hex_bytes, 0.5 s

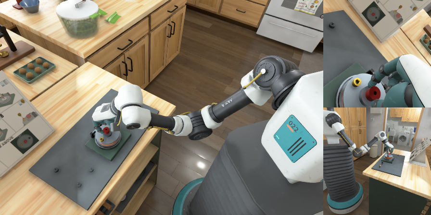R -173 699 453, 0 100 0, -98 0 20, 4, tips 6 34 124, 25 60 126, 7 45 70, -10 42 62, -22 40 56. Camera 798, 4 77 63, 100 -6 0

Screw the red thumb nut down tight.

800800800800800800FEB8508067E97D3808800800800800800800800800800800
